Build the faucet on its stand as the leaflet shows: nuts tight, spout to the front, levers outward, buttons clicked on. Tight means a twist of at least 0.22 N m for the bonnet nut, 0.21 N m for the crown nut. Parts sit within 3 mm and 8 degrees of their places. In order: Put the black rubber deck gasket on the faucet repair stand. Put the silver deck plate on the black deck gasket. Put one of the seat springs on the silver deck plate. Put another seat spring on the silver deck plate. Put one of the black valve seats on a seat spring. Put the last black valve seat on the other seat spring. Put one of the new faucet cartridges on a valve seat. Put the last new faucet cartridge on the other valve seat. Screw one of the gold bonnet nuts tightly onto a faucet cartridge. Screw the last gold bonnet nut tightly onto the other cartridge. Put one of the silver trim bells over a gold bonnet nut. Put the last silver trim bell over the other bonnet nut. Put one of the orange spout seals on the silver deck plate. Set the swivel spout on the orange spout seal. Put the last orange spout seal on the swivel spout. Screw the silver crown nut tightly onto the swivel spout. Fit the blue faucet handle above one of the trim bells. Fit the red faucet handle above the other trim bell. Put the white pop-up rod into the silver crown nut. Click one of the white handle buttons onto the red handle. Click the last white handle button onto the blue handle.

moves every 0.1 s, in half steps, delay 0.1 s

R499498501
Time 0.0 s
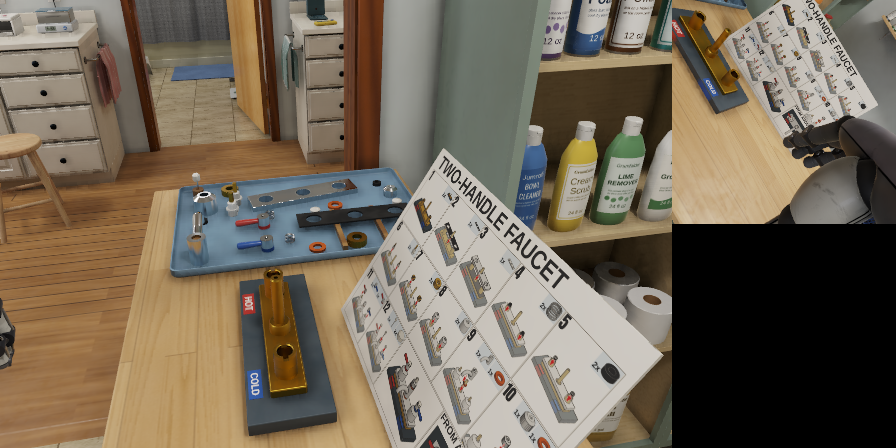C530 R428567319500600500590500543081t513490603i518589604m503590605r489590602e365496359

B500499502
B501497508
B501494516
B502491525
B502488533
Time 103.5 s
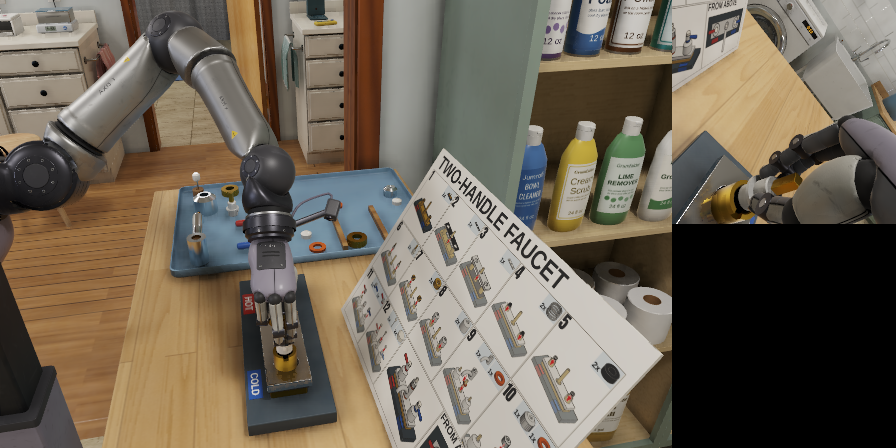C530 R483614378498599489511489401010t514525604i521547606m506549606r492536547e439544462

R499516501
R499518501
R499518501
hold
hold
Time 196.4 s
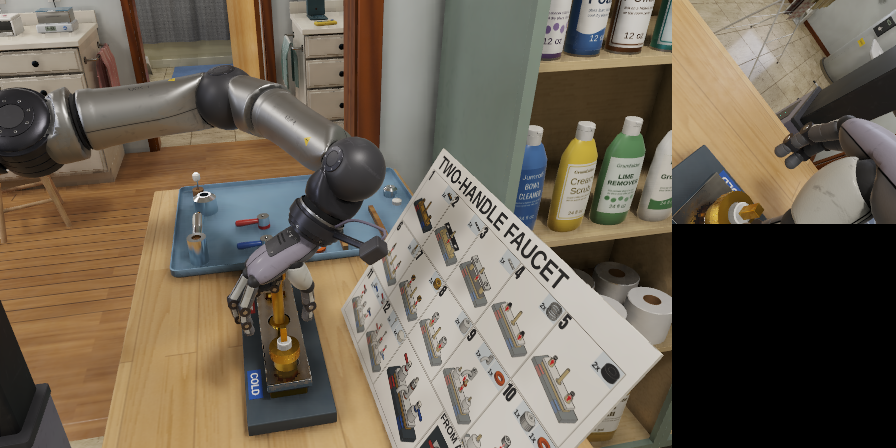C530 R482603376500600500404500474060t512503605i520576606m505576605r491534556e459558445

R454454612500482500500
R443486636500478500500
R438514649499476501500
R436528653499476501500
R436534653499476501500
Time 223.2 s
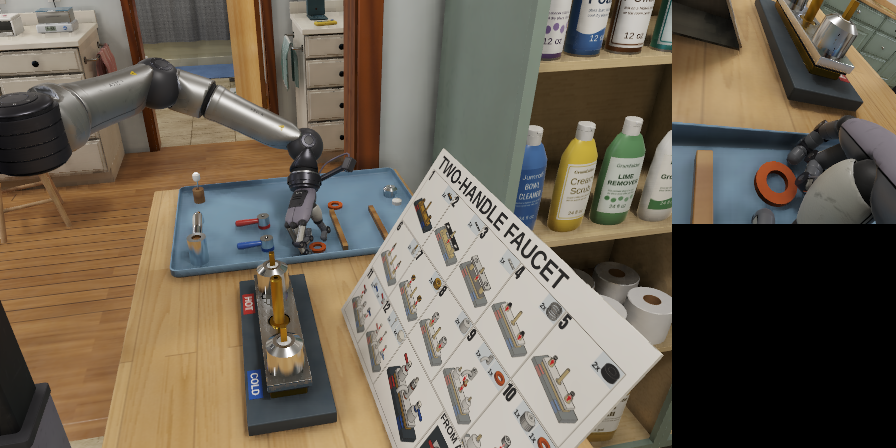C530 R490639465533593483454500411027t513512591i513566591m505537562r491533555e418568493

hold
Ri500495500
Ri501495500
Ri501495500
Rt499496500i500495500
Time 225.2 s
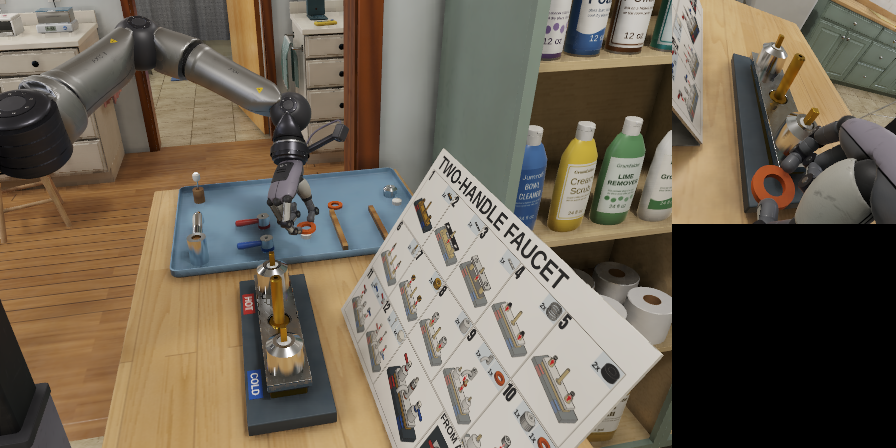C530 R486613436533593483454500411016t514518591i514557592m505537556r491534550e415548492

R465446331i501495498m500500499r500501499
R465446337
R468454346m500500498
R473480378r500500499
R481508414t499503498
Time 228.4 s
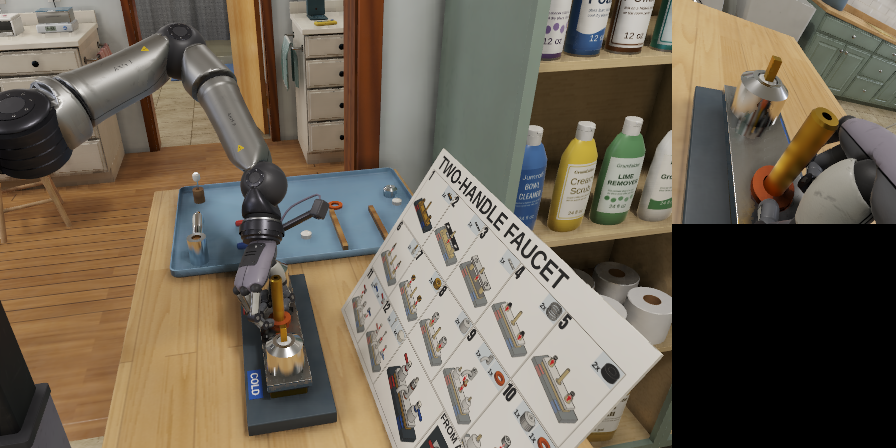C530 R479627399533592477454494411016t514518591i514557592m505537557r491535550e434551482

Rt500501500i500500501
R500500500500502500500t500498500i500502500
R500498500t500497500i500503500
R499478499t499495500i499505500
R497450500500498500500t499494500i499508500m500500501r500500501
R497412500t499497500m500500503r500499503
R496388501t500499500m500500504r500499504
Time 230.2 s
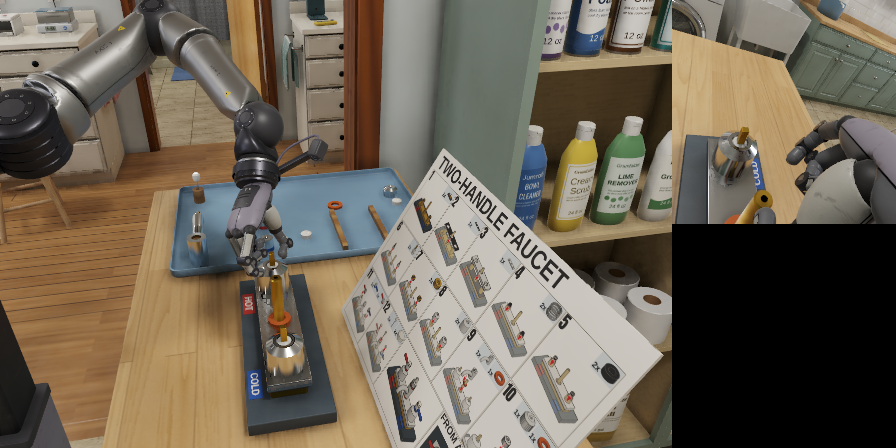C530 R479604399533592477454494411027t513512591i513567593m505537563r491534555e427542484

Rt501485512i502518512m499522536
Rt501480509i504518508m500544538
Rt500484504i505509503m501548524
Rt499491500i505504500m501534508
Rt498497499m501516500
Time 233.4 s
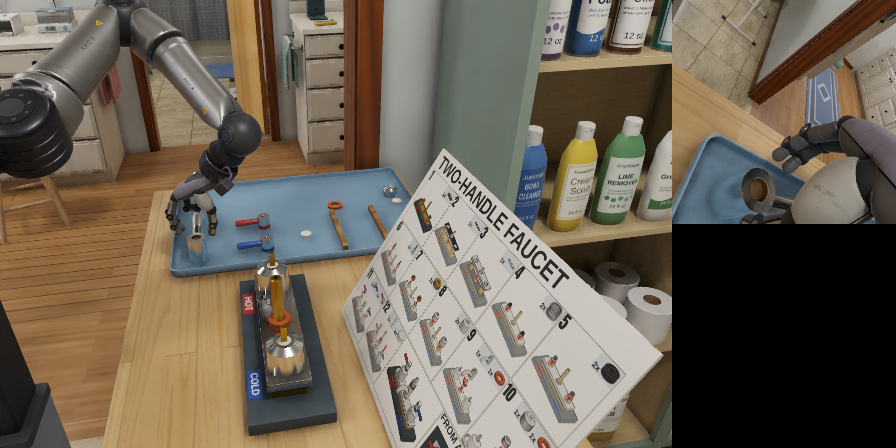C530 R437623456500600500401500517047t513510605i520569605m505569605r491534556e410540490

R499536499
R499528499
hold
hold
hold
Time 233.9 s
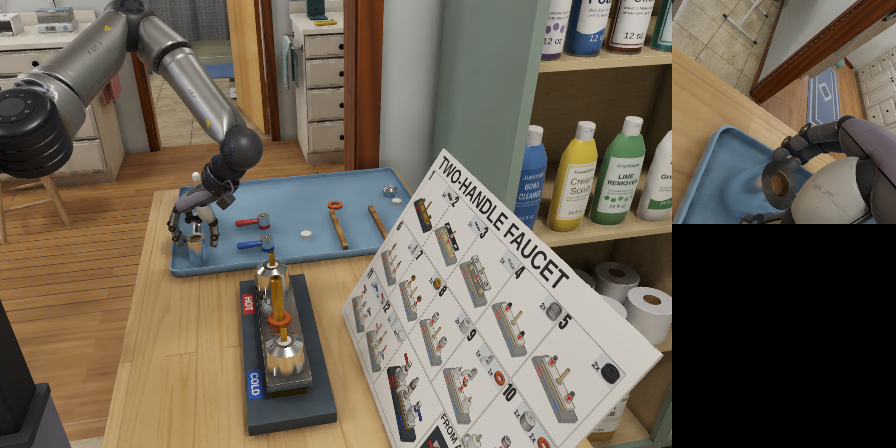C530 R437628455500600500401500517047t513510605i520569605m505569605r491534556e413542490

hold
Rt500504500i500496500m500496500
Ri500495500m500495500
Rt500504500i500495500m500495500
Rt500504500i500495500m500495500
Rt500504500i500495500m500495500
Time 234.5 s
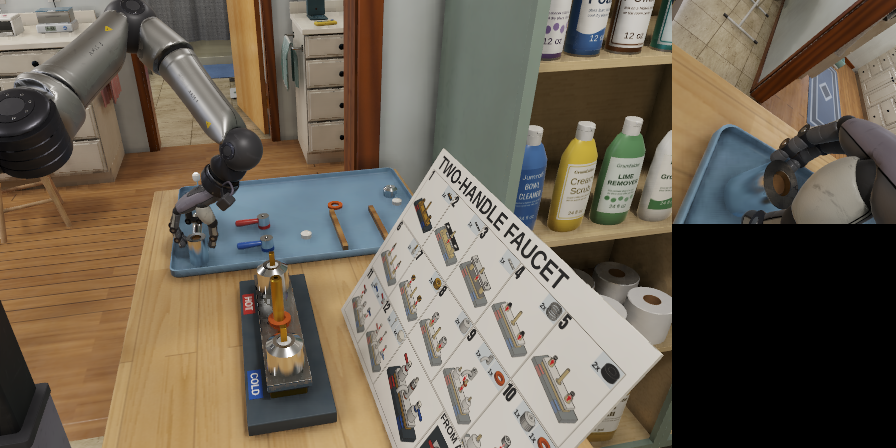C530 R437629455500600500401500517038t513514605i520564605m505564605r491534556e413542490

Rt500504500i500495500m500495500
Rt500504500i500495500m500494500
Rt500505500i500497500m500499500
Rt500501500i500499500m500499500
Rt501513497i499493498m500493497r500500499
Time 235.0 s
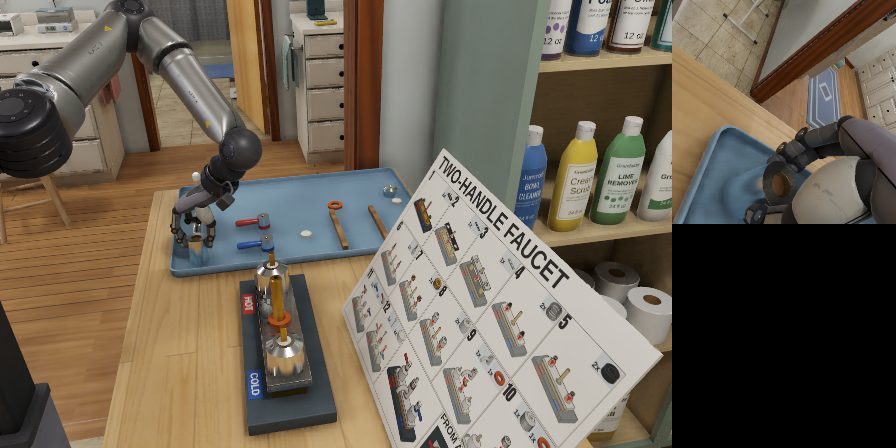C530 R437628455500600500401500517030t513518605i520560606m505560606r491534556e413542490

Rt502526491i498487496m499486494r500500497
Rt503534486i498482494m499481492
R497496500
R497484500i498481494r500500498
R497466500r500500498
R499434499r500500498
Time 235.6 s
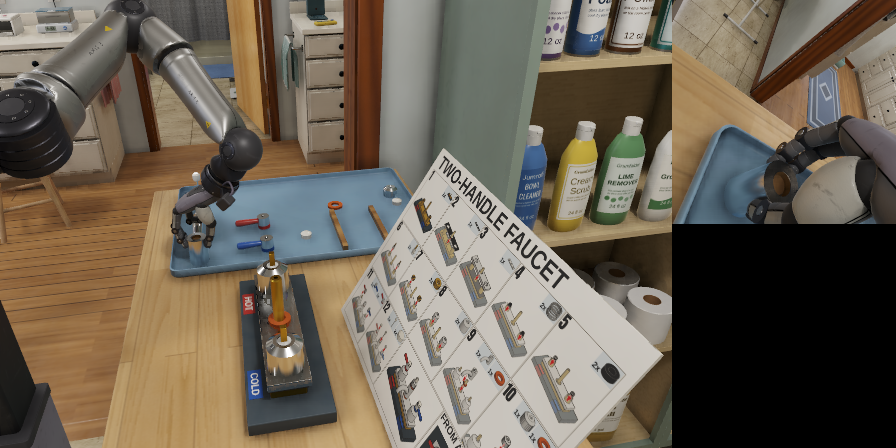C530 R437628455500600500402500517025t514521604i520558605m505559605r491534552e412541490

R502408496501496501500
R514396477503482500500r500500498
R529402455503462500500
R549422432506444500500
R559442416507430502500t503533486i498482494r500501498
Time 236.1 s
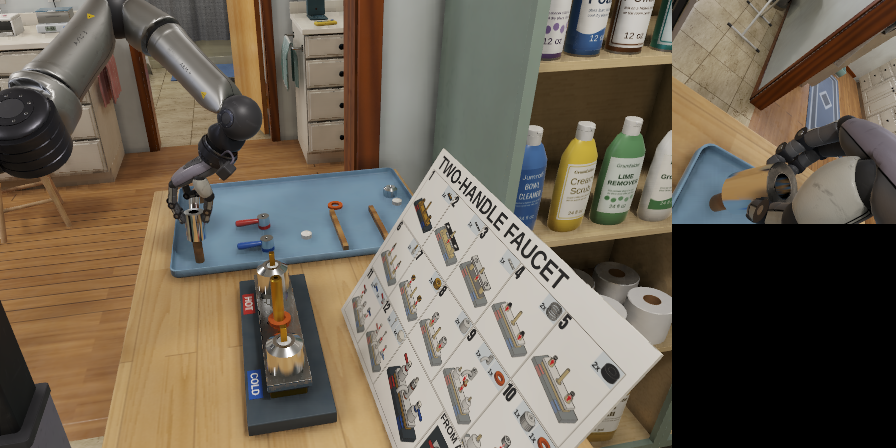C530 R439612452501600501400501506025t513520604i520558605m505559605r492534549e409534488

R567456410507422502500
R568462406506418503500
R567466404506418503500
R567466404506418503500r500501499
R570466404506418503500
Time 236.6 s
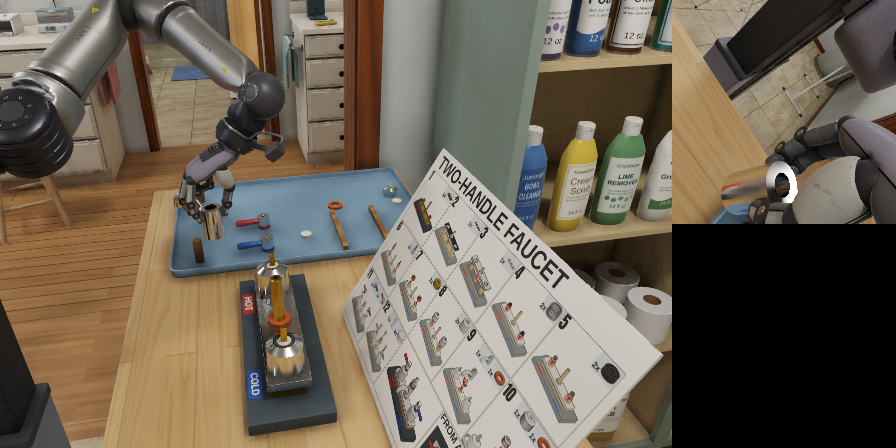C530 R452603435497600505410500457025t513521604i521558605m504558605r491535548e418531483

R570466404504416504500
R570466404504416504500
R570466404503416506500
R570466407503418506500
R570466407503418506500
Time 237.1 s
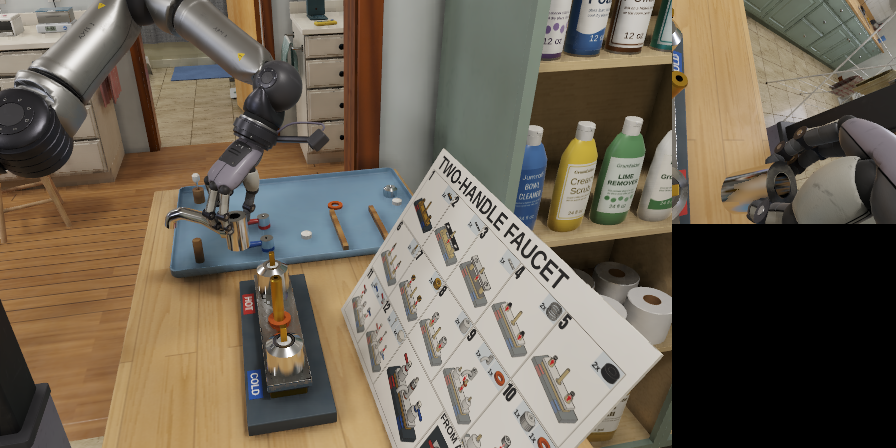C530 R466597417491599506444500417025t513521604i521558605m504558605r491536547e425527476

R567468410501420507500
R563474415500424506500
R548496434498440504500
R535518455499458501500
R518526475
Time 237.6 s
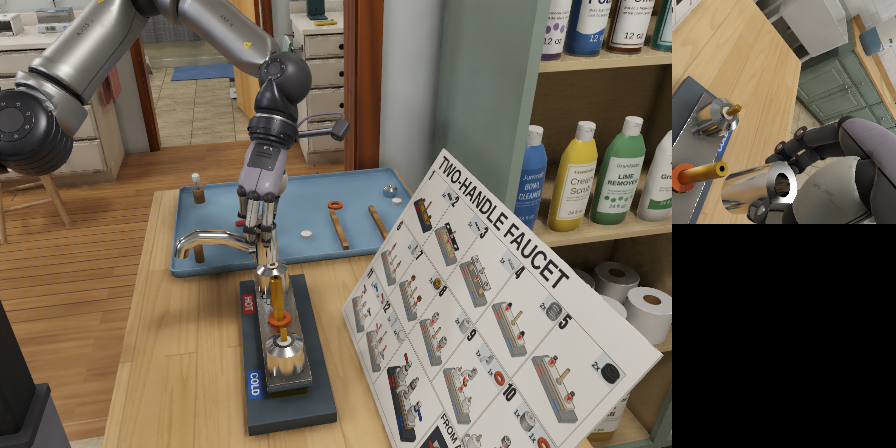C530 R478593401485599501489499401025t513521604i521558605m504558605r491536547e430523468

hold
R500508497500496500500
hold
hold
hold
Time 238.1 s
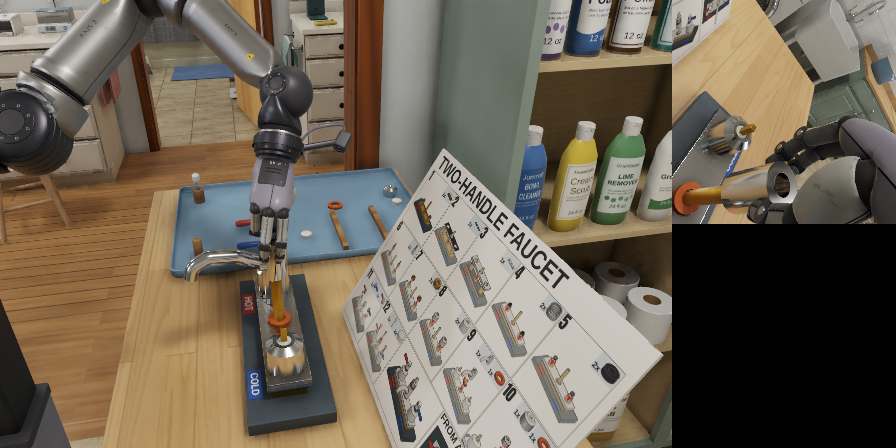C530 R479596399485599500496499400025t513521604i521558605m504558605r491536547e431524467

hold
Rt504533486i496481494
R499498501
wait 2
R497500503499500496500
R496502504496500493500
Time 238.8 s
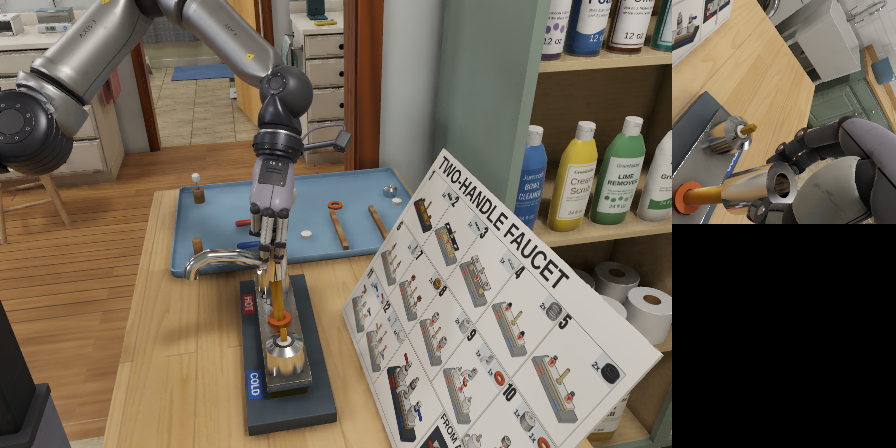C530 R479596399485599500496499400025t513521604i520558605m504558605r491536547e431524467

R496506504
R497508503
R499510501
R497514500
R497522500
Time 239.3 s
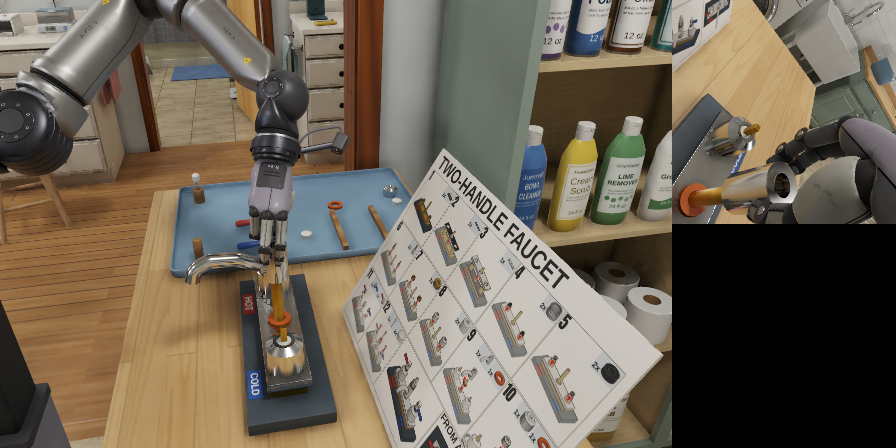C530 R479598400488599498496498400025t513521604i520558605m504558605r491536547e431525468

R496534501
R497546500
R497558500
R497562500
R499564501
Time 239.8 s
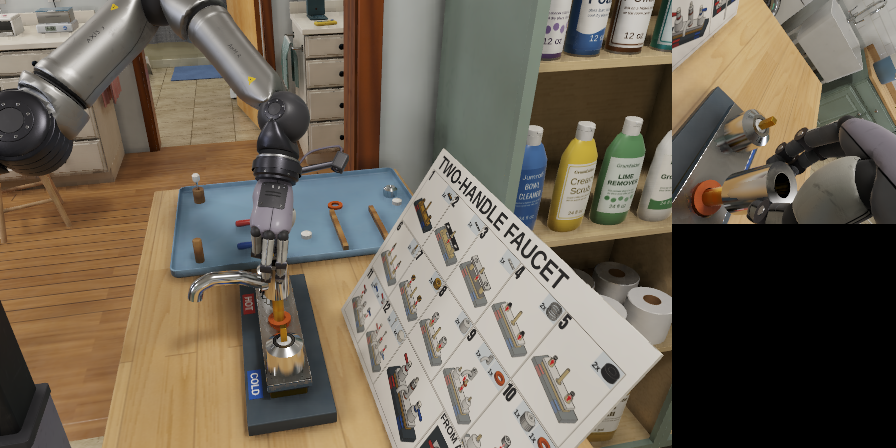C530 R479607399488599498496498400025t513521604i520558605m504558605r491536547e434528468

R499554501
R499544501
hold
hold
hold
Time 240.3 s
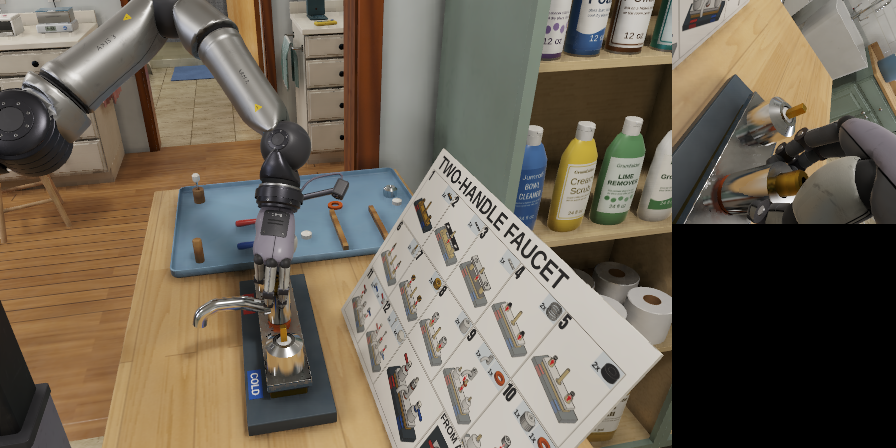C530 R479615399488599498496498400025t513521604i520558605m504559605r491536547e438532468

R497500503
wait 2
Rt503525491i497485495m501486495
Rt501509498i499495499m501495499
R499500501500502500500t500499500i500501500m500501500
R499496501t500498500i500502500m499502500
R497478500t500497500i500503500m499503499
R497452500500498500500t500496500i500503500m500503500
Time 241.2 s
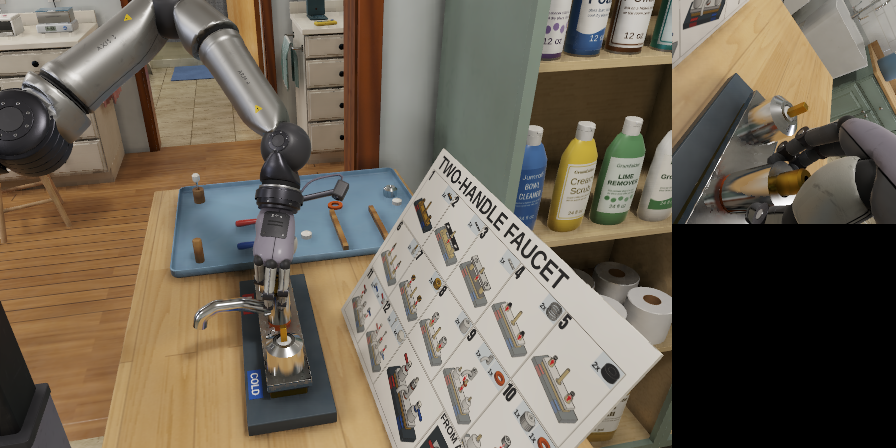C530 R479615400488599498495498400031t512518605i520561606m504562606r491536547e438532468

R497418500t500491500i500508500m501509499r500499504
R496394501t500493500i500506500m501507500r500498505
R497392500t500496500i500504500m501503500r500498506e459456499
R497406500r500499504
R497438500r500500503
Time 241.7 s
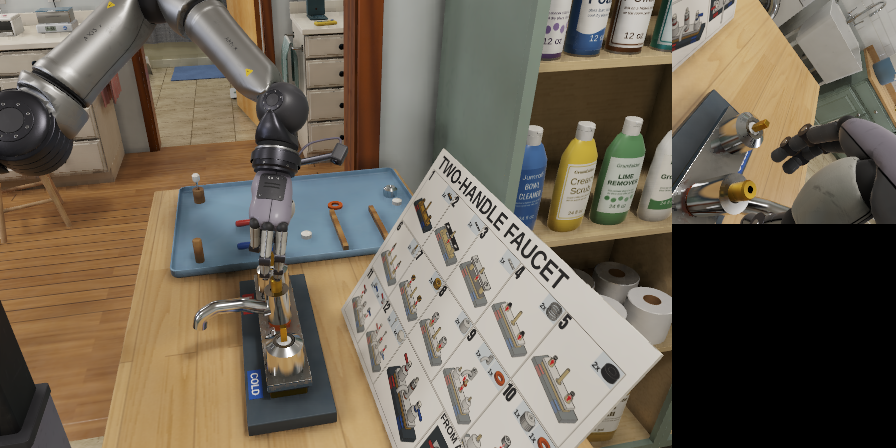C530 R479598400488599498497498400045t512511605i520568606m505569606r492534553e431525468

R497464500r500500502
hold
R499494501r500500501
hold
hold
R500496503500500497500
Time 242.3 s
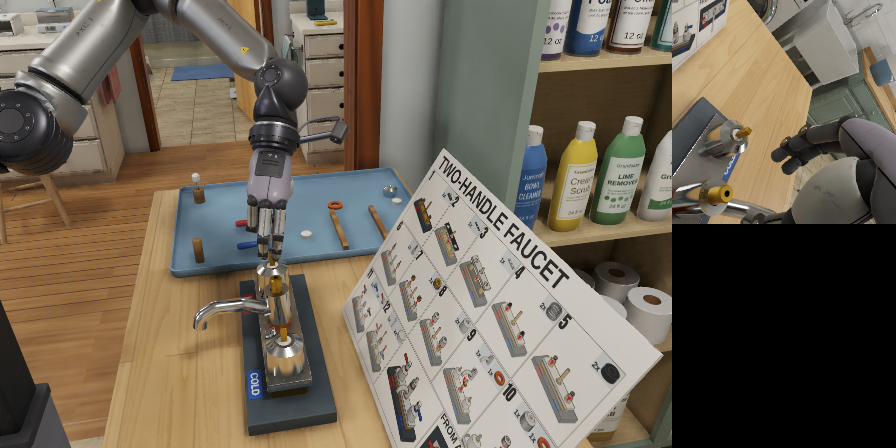C530 R479594400488599498497498400045t512511605i520568606m505568606r492534555e429523468

R515486513500496494500
R539468537499492487500e488512522
R569446573500482479500e478524541
R596426618500470473500e467538562
R615416671501458469500e457552574
R618416725501444469500e448566582
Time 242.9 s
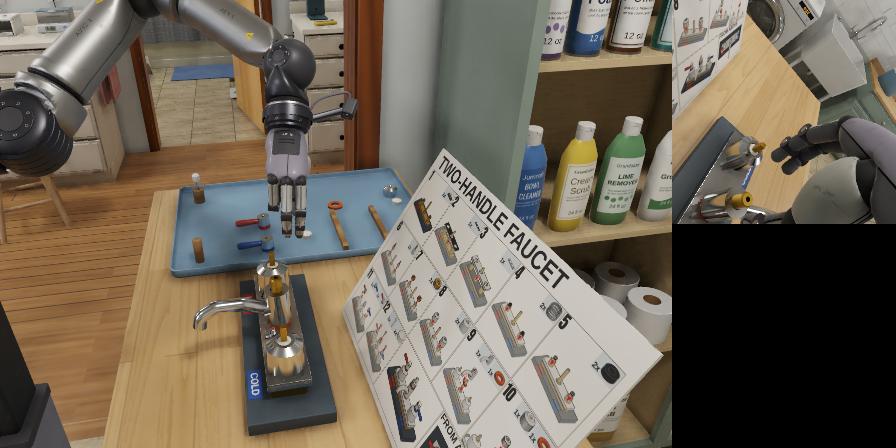C530 R490586411499600497506498400045t512511605i520568606m505568606r492534555e424527476

R603434774501430475500e441584586
R576464812501420483500e438598583
R538504830500412494500e437608576
R500546824498412507500e442614564
R468578794495418515500e451610550
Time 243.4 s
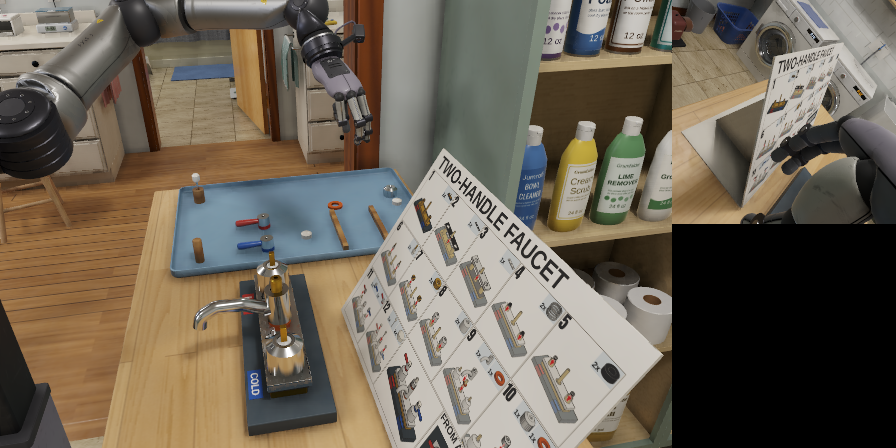C530 R508577464513599501550494413044t512511605i520568606m505568606r492534555e413545491

R449594744493428520500e460598536
R443590684495444521500e469574523
R453570618498462515500e477550513
R472542564499478511500
R486518526501490504500
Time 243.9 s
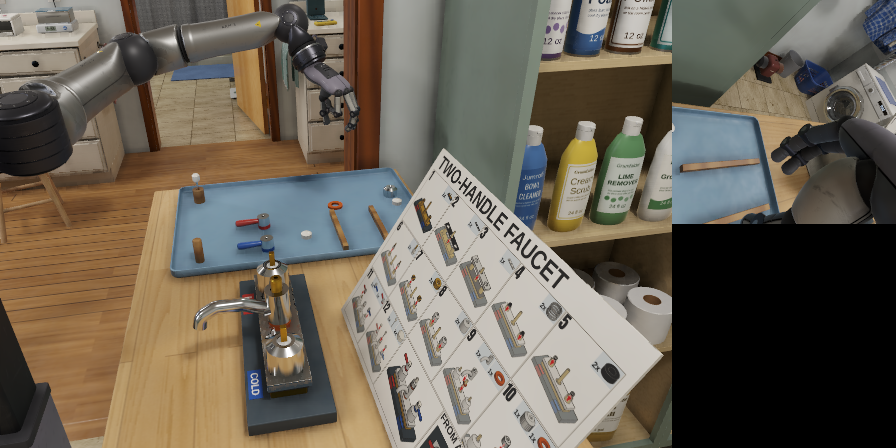C530 R499592504501600500580499440044t512511605i520568606m505568606r492534555e407559496

hold
hold
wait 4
R499496496
hold
hold
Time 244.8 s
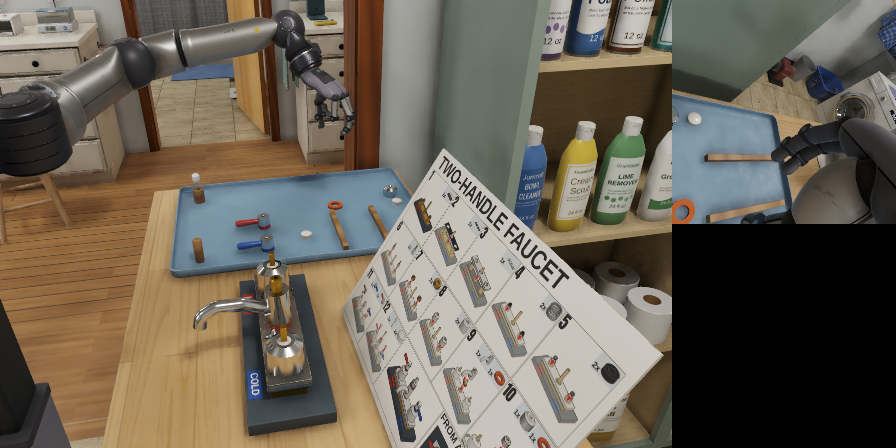C530 R498594506500600500582500443044t512511605i520568606m505568606r492534555e406560496

hold
R497498497
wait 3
Rt500498500i499503500m500496498
Rt500491501i497510501m499482490
Rt500484500i495517500m499471473
Rt501482499i495517498m500474466
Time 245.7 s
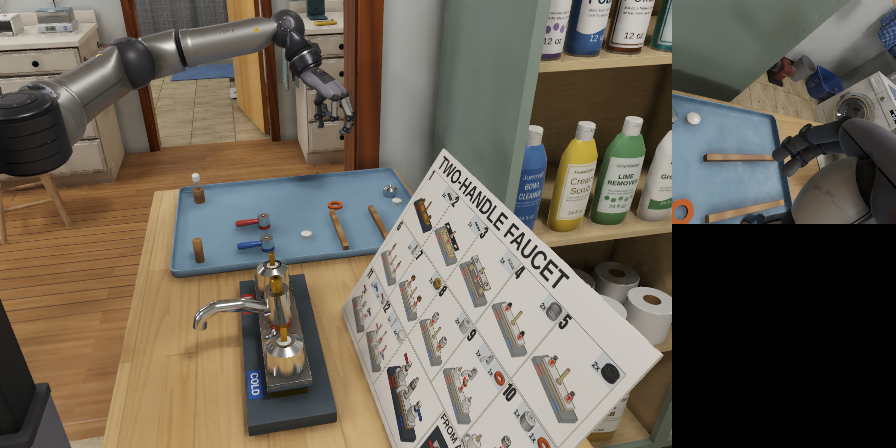C530 R498594506500600500582500443047t512506605i518575606m505556600r492534555e406560496

Rt500487498i495511497m501486471
Rt500493498
Rm501498494
Rm500500496
Rt500503501i500498501m500501496
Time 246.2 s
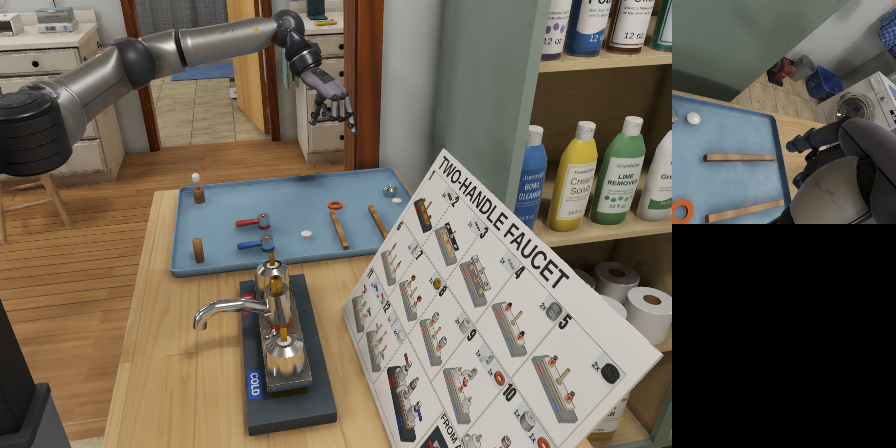C530 R498594506500600500582500443059t512490603i513588604m505536566r492534555e406560496

R499506499499500501500t500510499i500491499
R499516499494500503500t500514495i500488495
R499550499490500507500t500514489i500487489
R500586500485500511500t500511488i500489488
R500620500482500513500t500507496i500496498
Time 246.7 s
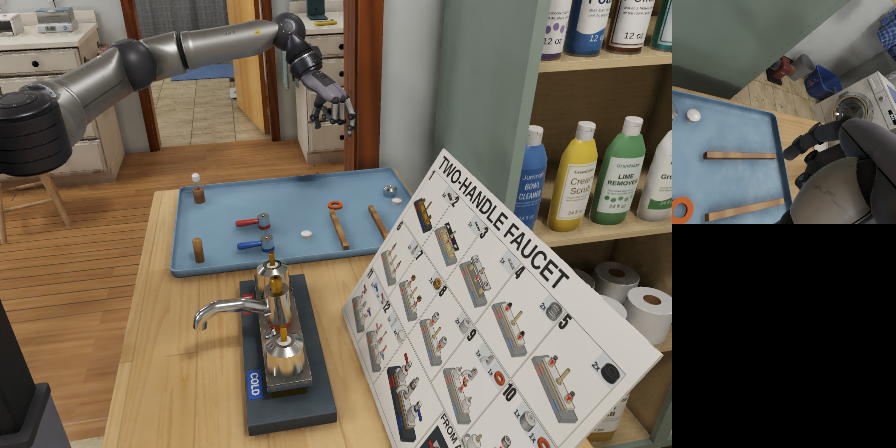C530 R498597506498600497582500443036t513506597i513573597m505537562r492534555e408562496

R500640500481500515500t500499499i500501499e530578489
R499644499480498513500t500503499i500499499
R499640499481498512500t500509498i501489495m500500498r500500498
R499622499485500511500t501519496i502481493m500500497
R497600497488500508500t500500498i500500499m500500501r500500501
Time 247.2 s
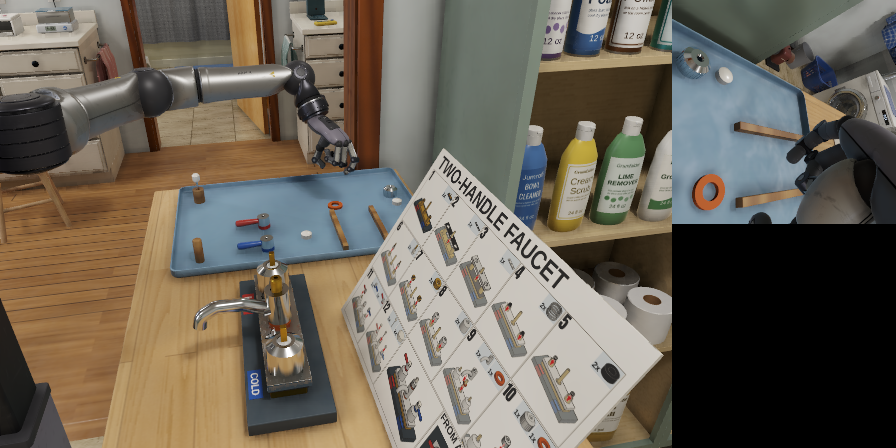C530 R498623506489598484582500443024t513514593i513564592m505537561r492534554e414576494

R497566497i499507500
R497536497497500503500
hold
Ri500501500
hold
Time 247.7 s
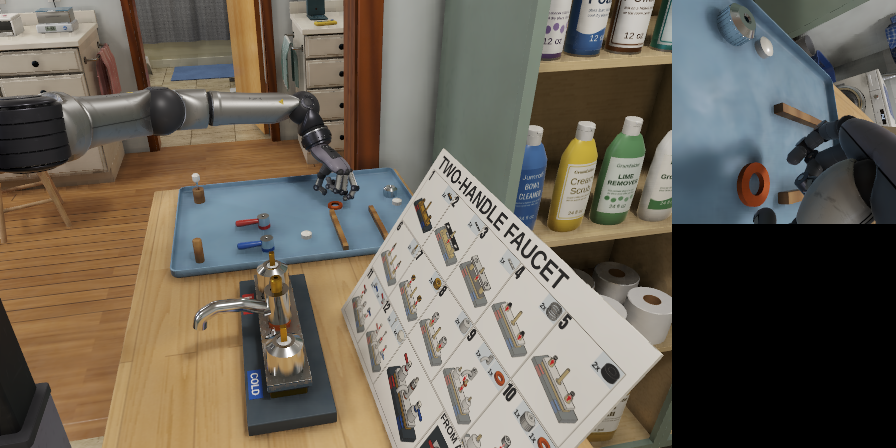C530 R498634506486597480582500443027t513512591i513567591m505537563r492534556e417580492

hold
R497508500
R497518500
R499526499
R499528499
R499520499
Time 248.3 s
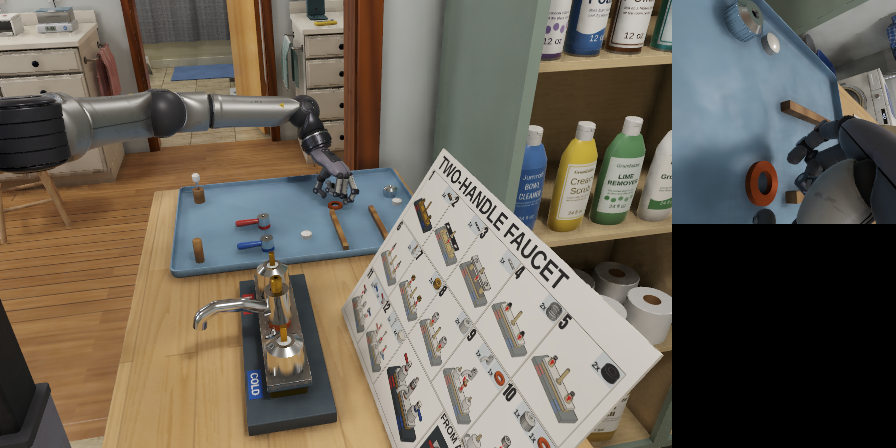C530 R498637506486597480582500443028t513512591i513567591m505537563r492534556e418582491

hold
hold
hold
Rt501504500i501496500
Rt501506499i500495500
hold
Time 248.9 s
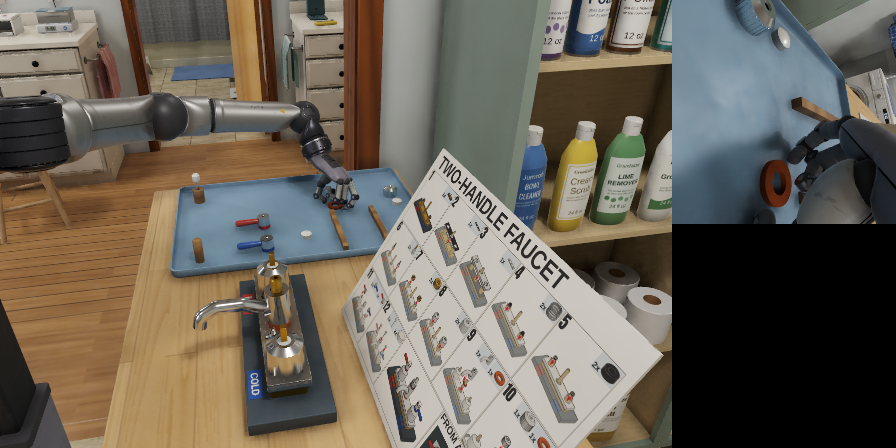C530 R498639506486597480582500443025t513513591i513566591m505537563r492534556e418583491

Rt500503500i500495500
Ri500495500
hold
Rt501502500i501495500
Rt501503500
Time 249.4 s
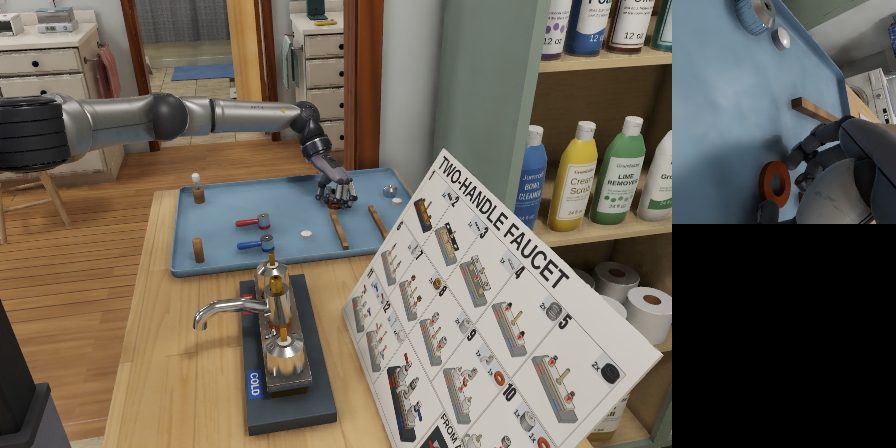C530 R498639506486597480582500443018t513517591i514559591m505537563r492534556e418583491

Rt500501500i500500501
Rt500501499i500498499m500500499r500500499
R499498499t500503499i500497499m500500497r500500497
R499486499
R497470494t500504499i501495499m500500497
R493456469500502500500m500500497r500500498e472486514
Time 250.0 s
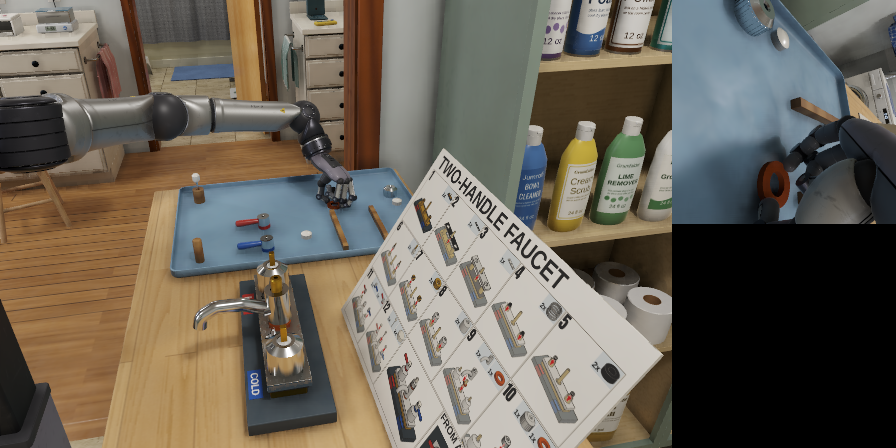C530 R498638506486597480582500443016t514519591i514558592m505537560r492534553e418582491

R487446436500504500500t500504499r500500498e451482520
R478444396500506500500m500500497r500500498e437480525
R472444366500506500500e435476524
R469448347500508500500m500500498r500500498e445470520
R468448340500508500500e457468515
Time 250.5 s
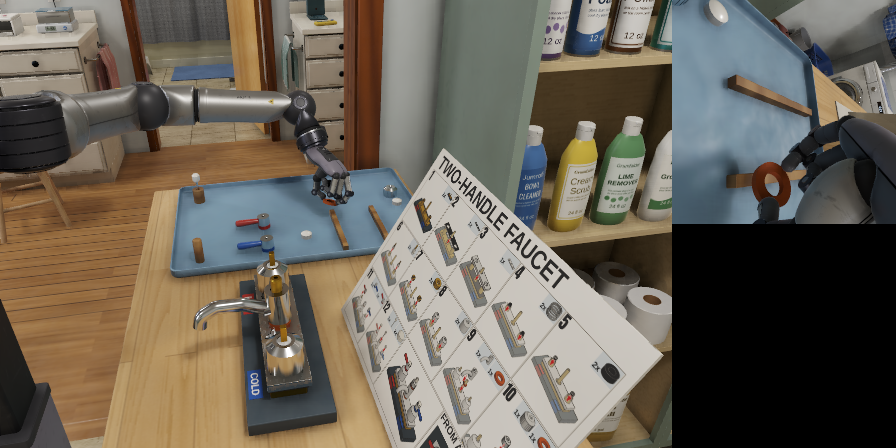C530 R495628488486597481580500440015t514519591i514558592m505537556r492534551e407578496

R468450337500510500500e474468510
R467450336497510500500m500500499r500501499
R467450336497510500500
R465448337497510500500
R467448338499510501500e527456497
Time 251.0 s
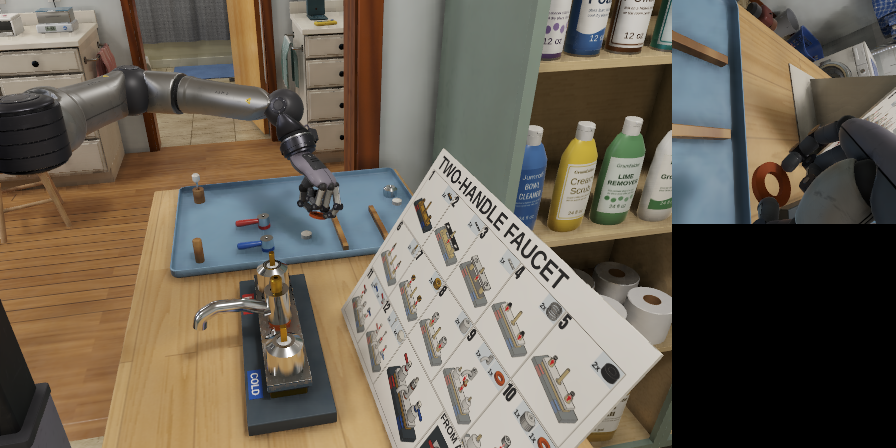C530 R489619457485597482577500436015t514519591i514558592m505537555r492535549e405570497

R467448338500510500500
R468450337500510500500
R467450338499510499500e563450478
R467450338497510500500e572448469
R467450338497508500500e580452463
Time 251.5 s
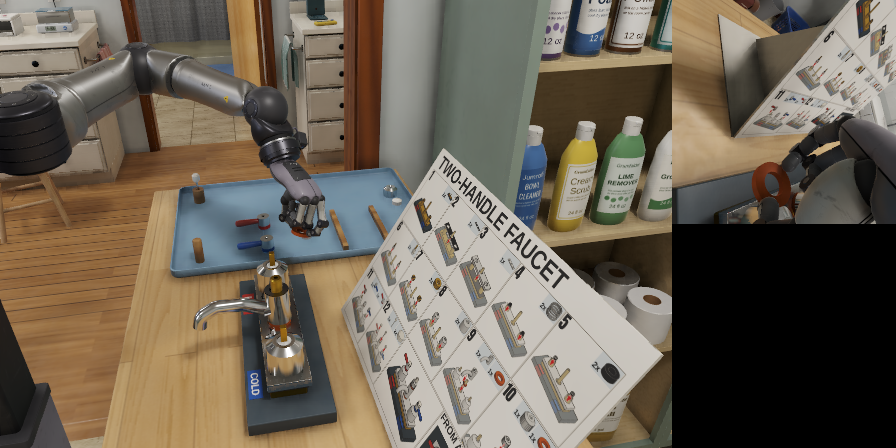C530 R484609427484597483572500431015t514519591i514558592m505537555r492535549e414560494

R468454343499508501500e587452453
R469460353500508500500e587460447
R474486386e572472454
R480512421499504499500e553486463
R488522457e531494477
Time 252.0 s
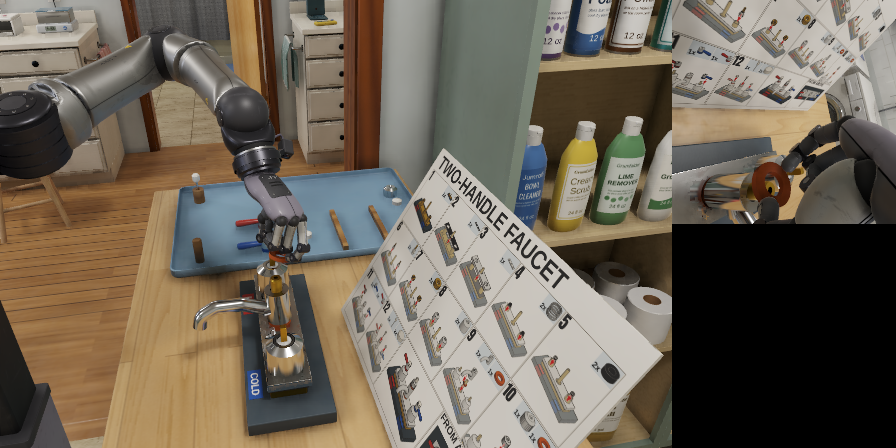C530 R479604401483597484569500428015t514519591i514558592m505537555r492535549e429552486

R492516483497502500500t500503499r500501499
Rt500502499i500496498m500500501r500501500
Rr500500501
Rm500500502r500499502
R499500499
